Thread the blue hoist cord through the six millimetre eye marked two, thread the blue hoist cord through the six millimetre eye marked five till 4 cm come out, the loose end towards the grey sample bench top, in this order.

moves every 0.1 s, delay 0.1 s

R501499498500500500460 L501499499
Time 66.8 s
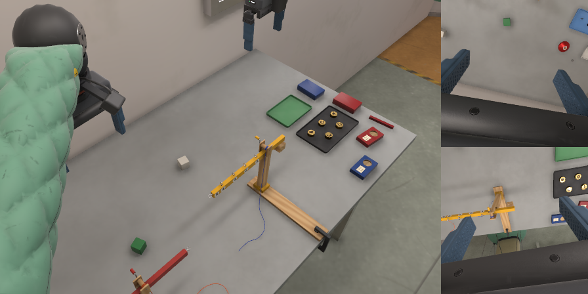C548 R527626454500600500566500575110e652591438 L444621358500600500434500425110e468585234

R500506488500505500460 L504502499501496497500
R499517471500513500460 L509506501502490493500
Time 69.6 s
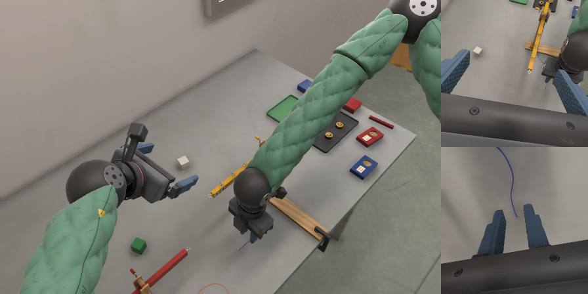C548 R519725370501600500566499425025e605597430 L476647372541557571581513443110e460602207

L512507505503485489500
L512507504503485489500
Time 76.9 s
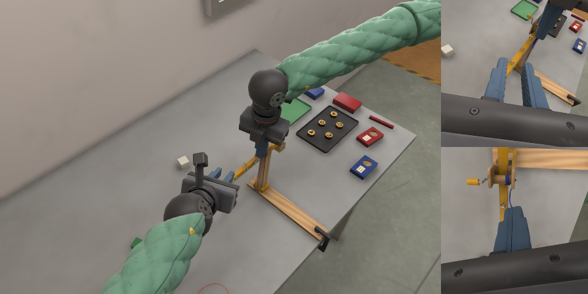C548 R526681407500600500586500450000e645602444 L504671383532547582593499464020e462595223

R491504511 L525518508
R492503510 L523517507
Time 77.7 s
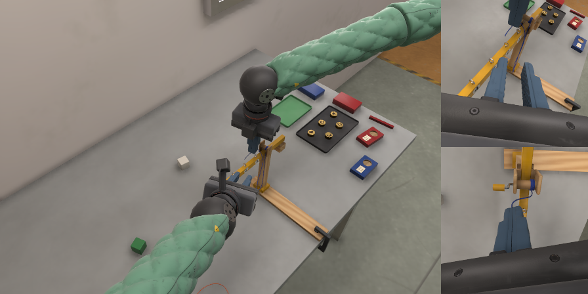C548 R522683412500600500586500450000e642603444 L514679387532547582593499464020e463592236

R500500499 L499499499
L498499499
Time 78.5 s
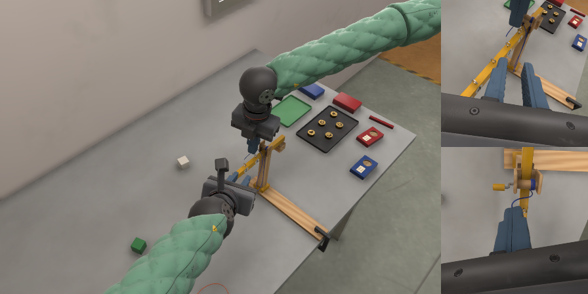C548 R521683412500600500586500450000e641603444 L514679387532547582593500463020e462593235

R504499495504506498500
R505499493506508497500
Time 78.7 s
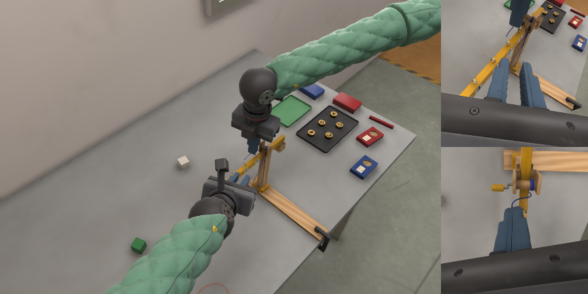C548 R522684411501600502585500448000e641603444 L514679387532547582593500464016e462593235

R505499492506509496500
R503499493505506497500
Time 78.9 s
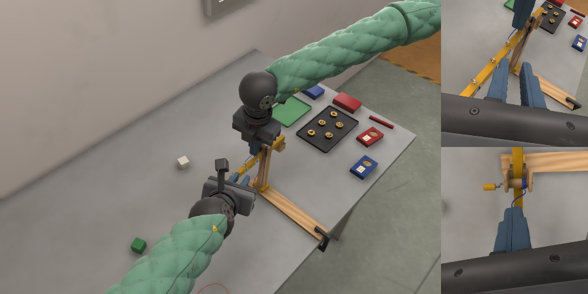C548 R523684410503600506582501443000e640600443 L514679387532547582593500464016e462593235

R500499494
R499499496 L501499502501501500500
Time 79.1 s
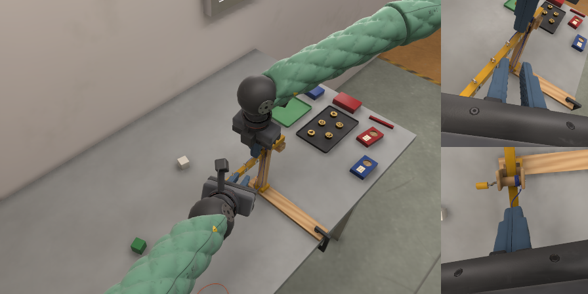C548 R523684408506599509580501440000e638598441 L514679387532547582593500463016e462593235

R498500496 L501499505501503500500
R498500496 L500500507501504499500
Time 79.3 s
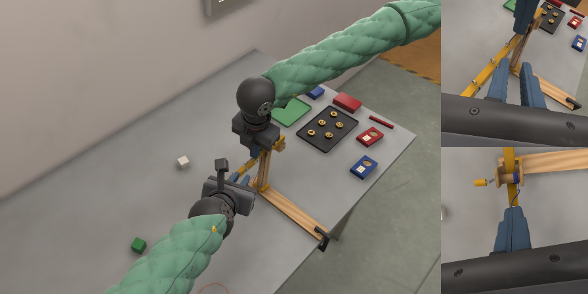C548 R523684408506599509580501440000e637597441 L514679387533547582593500463016e462594235

R497499496e489500498 L500500506501504499500
R497499496498498501500 L500501506502504499500
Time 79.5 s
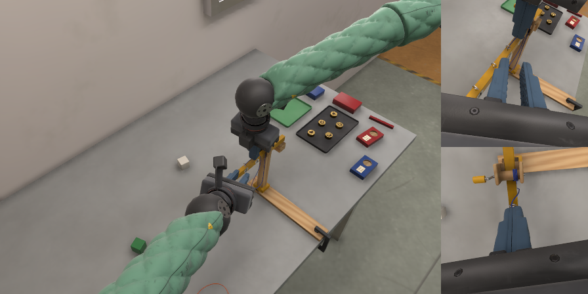C548 R522684407506599509580501440000e636597440 L513680389536546581592499460016e459598236

R496500496495494503500 L500500506502505499500
R496501497492492505500 L500500507502505499500
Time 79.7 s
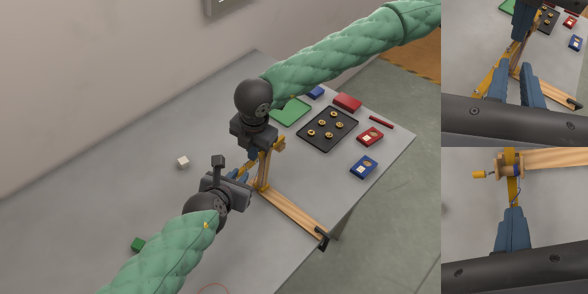C548 R521684406505600507581500441000e635597440 L513680390539545581590499457016e457602236

R495501497491491505500 L501500508502505500500
R496501497491490505500 L501500508502504500500
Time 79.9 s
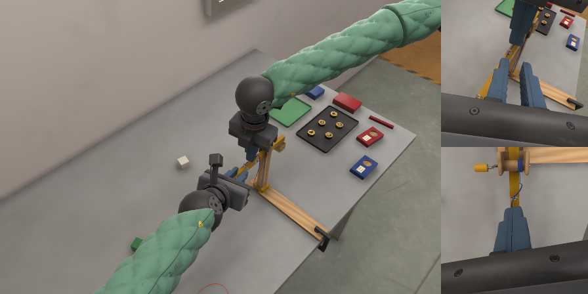C548 R520685406501600501584500446000e637600442 L513680392542544580589499454016e454608236

R496500496492490505500 L501500507502504499500
R498500497494493504500 L500500506501504499500
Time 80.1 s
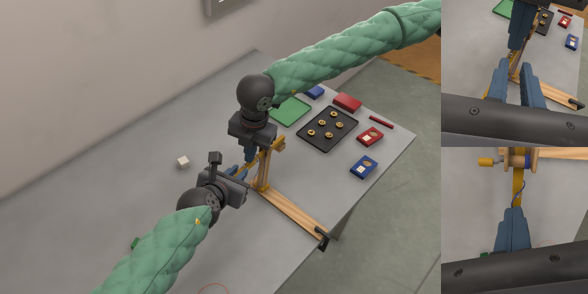C548 R519685405498600495588500453000e638604445 L513681394544543579587500451016e452612237

L499500506501504499500
R500499499499499501500 L500499505502504499500
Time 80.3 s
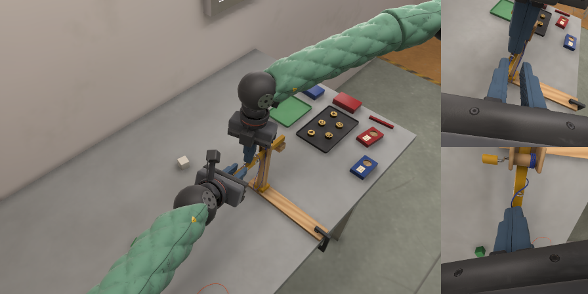C548 R518685405495600491590500457000e640607446 L513681395547542578586500449016e450617238

hold
hold
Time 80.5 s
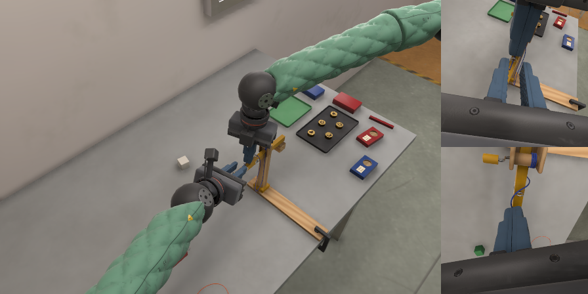C548 R518685405495599491590501457000e640608447 L513681396549541577584499447016e448621239

hold
hold
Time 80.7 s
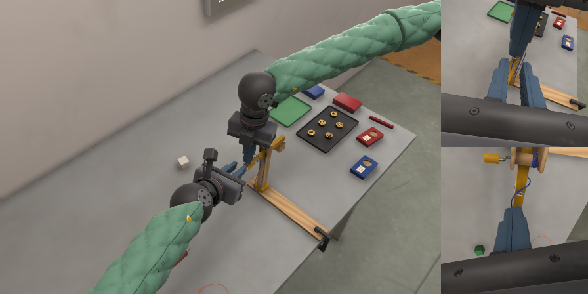C548 R518685405495599491590501457000e640608447 L513681396549540577584500446016e448623239

hold
hold
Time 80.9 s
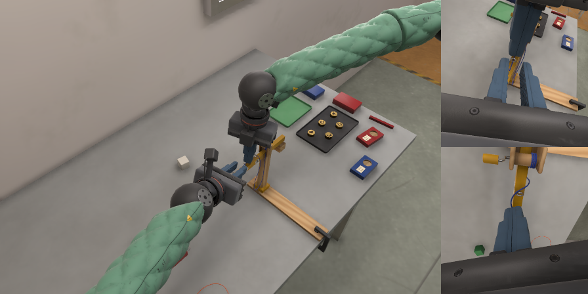C548 R518685405495599491590501457000e640608447 L513681396549540577584500446016e448623239

L502499499
hold
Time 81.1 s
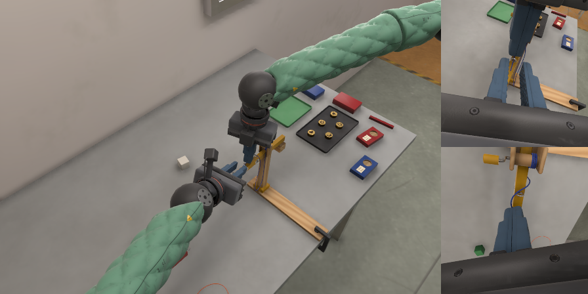C548 R518685405495599491590501457000e640608447 L513681396549540577584500446016e448623239

hold
hold
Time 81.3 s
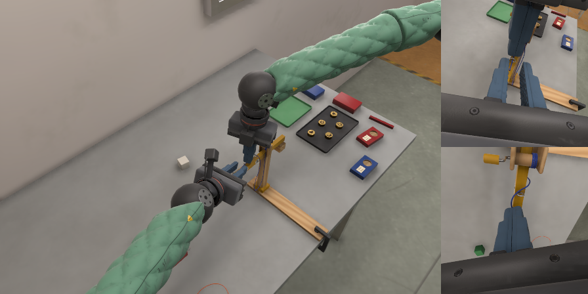C548 R518685405495599491590501457000e640608447 L513681396549540577584500446016e448623239

R501499499498500501500 L502501503500504501497
R501499499496500501500 L503504507500508501497
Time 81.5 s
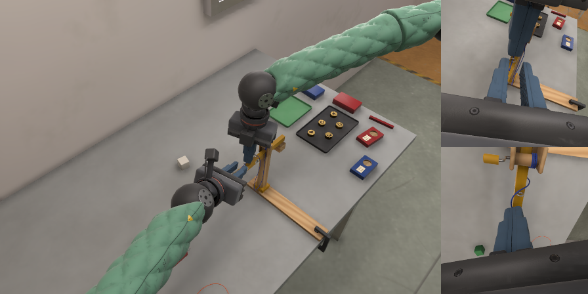C548 R518685405495599491590501457000e640608447 L513681396549541577584500446016e448623239

R500500500496500502500 L504506509500508500500
R500500499496500502500 L504504508500506499500
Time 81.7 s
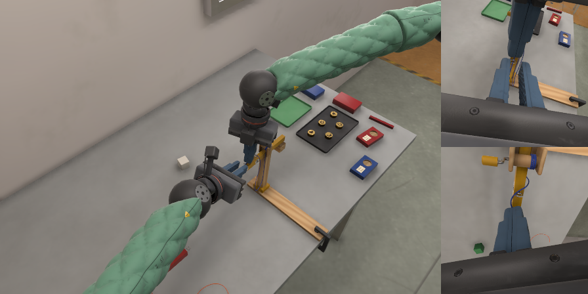C548 R518685405494599487590500457000e641609448 L514683398554541573580500441013e446627241

R501499498 L505502505
L504500502
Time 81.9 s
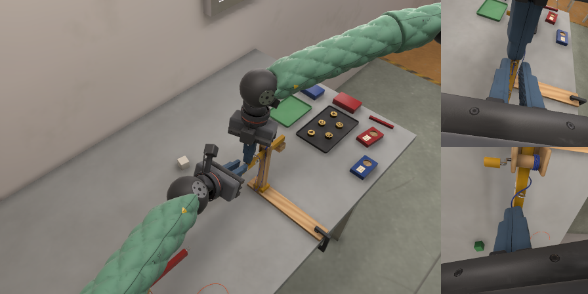C548 R518686405493599485590500457000e642611448 L514684400557541571578499438013e445632243

L503499500
Re494500499
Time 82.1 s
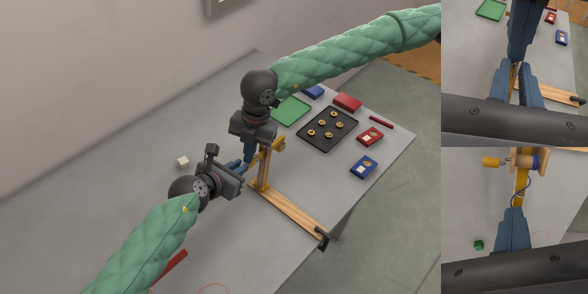C548 R518686405492599485590500457000e643611449 L515684401557541571578500438013e445632244

R500499499 L500499499500500500487
hold
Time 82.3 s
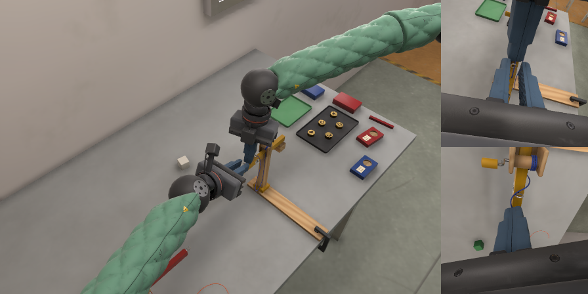C548 R518686405492599485590500457000e643610448 L515684401557541571578499438013e445632244

hold
hold
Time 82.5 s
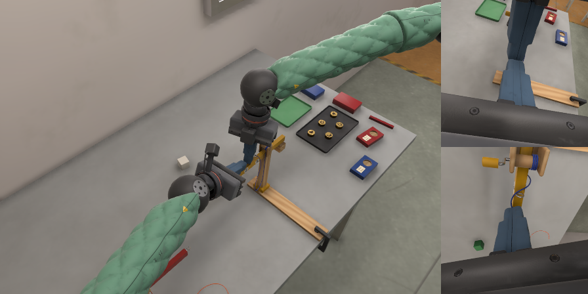C548 R518686405492599485590500457000e643610448 L515684401557541571578499438000e445633244

hold
L501498499
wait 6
R501498499500500500513
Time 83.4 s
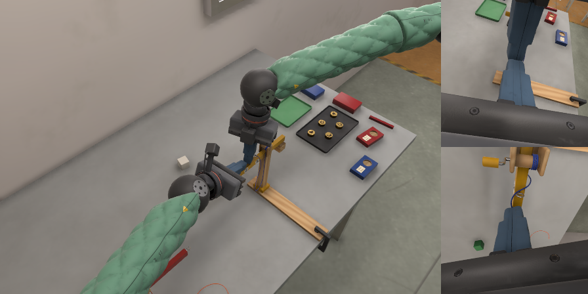C548 R518686405492599485590500457000e643610448 L515684401557541571578499438000e445632244

hold
hold
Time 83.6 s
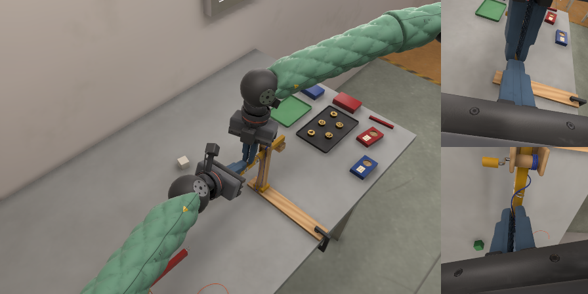C548 R518686405493599485590500457013e643610448 L515684401557541571578499438000e445632244

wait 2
L500498498
R500498499 L499498496
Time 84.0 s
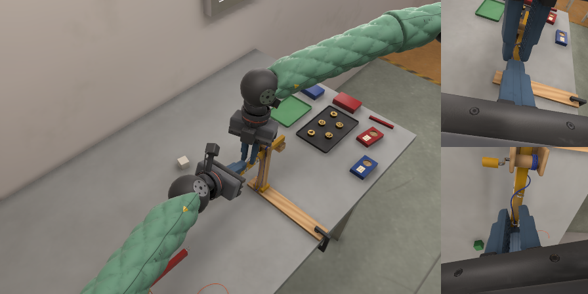C548 R518686405493599485590500457013e643610448 L515684401557541571578499438000e445632244

R501493499 L497496493
R501487499500500501523 L495495489
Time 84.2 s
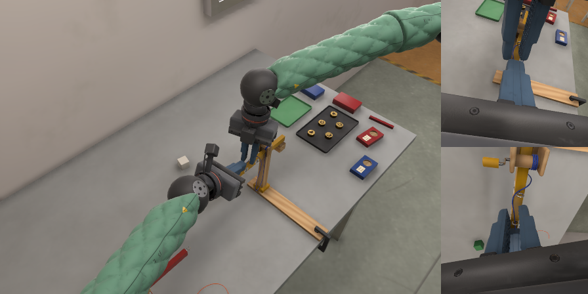C548 R518685405493599485590500457013e643610448 L515684400557541571578499438000e445633244

R500484497 L495494487e499503491
R498485493498500502500 L495495487
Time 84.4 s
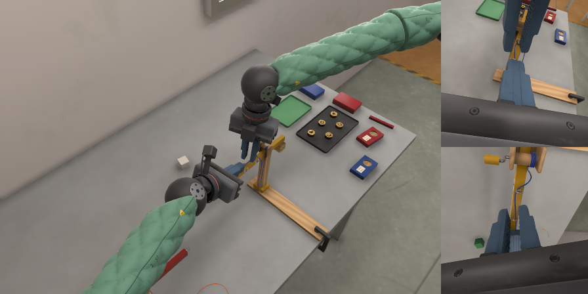C548 R518682405492598484590501457015e643610448 L513683398557541571578499438000e445633241

R494489485496501506500 L493494487
R491494479494501509500 L492495485
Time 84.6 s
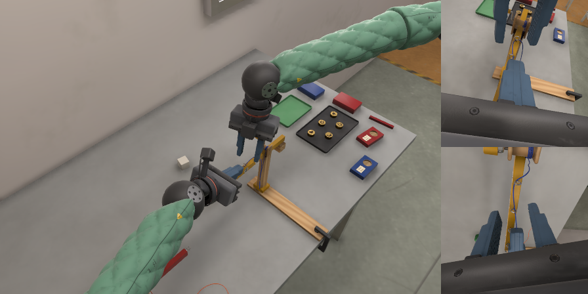C548 R518680403490598483590502457036e644609448 L512682395557541571578499438000e445632238

R489496475493501510500e497510505 L491495482499499501500
R488497474492501511500e496510504 L489495478499497501500
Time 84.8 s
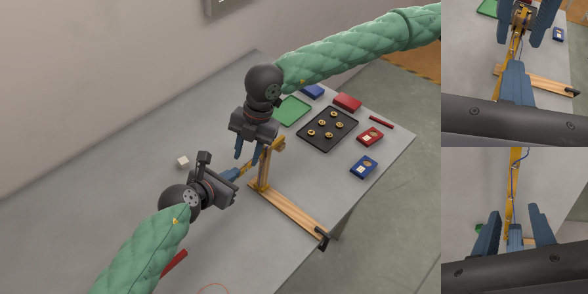C548 R515679399483596479590506456036e645610448 L510681392557541571578499438000e445632235

R488497472493501511500 L488494475499496501500
R489497473493501511500 L487495473499496501500
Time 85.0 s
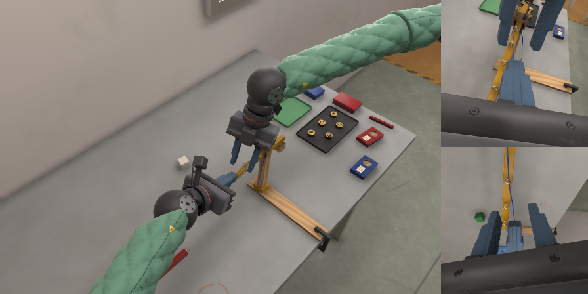C548 R513679393475593474589511455036e645611449 L508681387555542573580500440000e445630230

R488496474493501511500 L487495473498497501500
R488497474492501511500 L487495473498497501500
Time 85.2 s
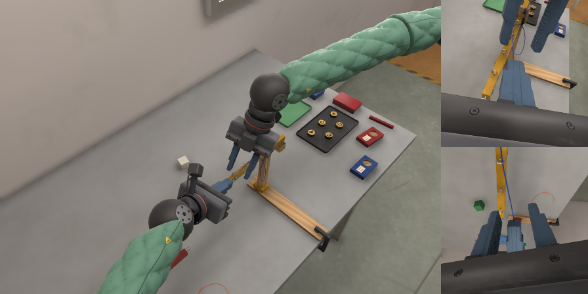C548 R510678388468590470587515453036e645613450 L505680382552543574582500442000e446629223

R489497474492501511500 L487496474498496501500
R489497474492501511500e493510504 L487496474499496501500
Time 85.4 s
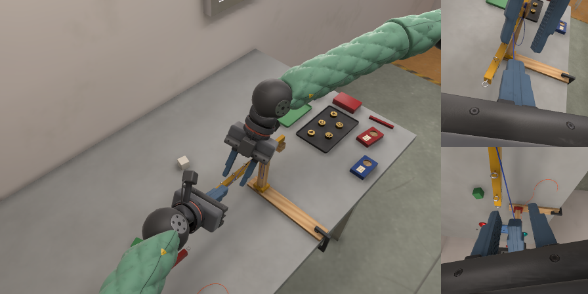C548 R507678382462585465586519452036e644616451 L502679376551544574583499444000e447627216

R489496474493501511500e492508503 L488495474499497501500
R489496474493501511500 L487494473498497501500
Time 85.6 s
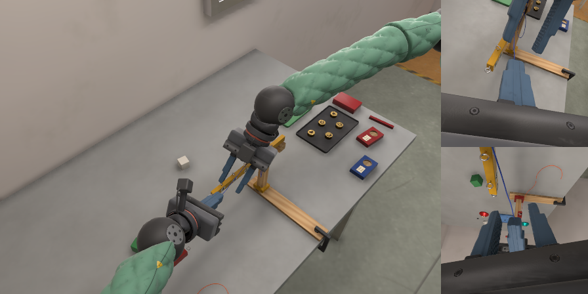C548 R505677377455580461584523450036e644617451 L499678371548545575584499446000e449626210

R489496474493501511500 L487495473498496501500
R490496476493501510500 L488495476499496501500e508497476
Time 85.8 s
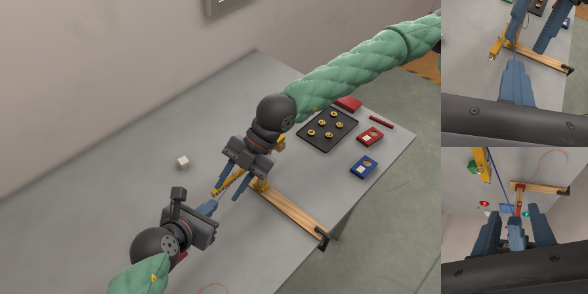C548 R502677372448575458581527448036e643618452 L496677365546546576586499448000e451626203

R495497485495501506500 L493497485499498501500e504498487
hold
